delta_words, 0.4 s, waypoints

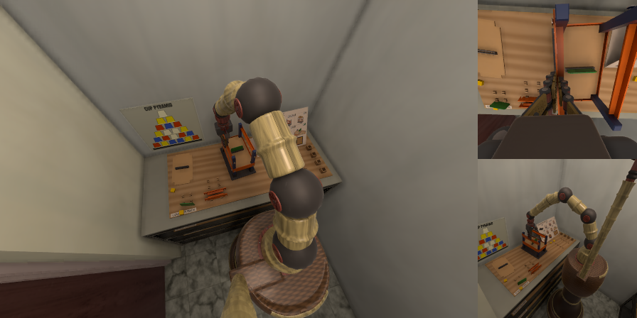R -82 799 613, -1 100 2, 94 0 34, 2. Base. Camera 1053, 0 85 53, 100 0 0

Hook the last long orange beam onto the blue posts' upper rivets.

R down 1 tipnear 1 open 14 B500500500
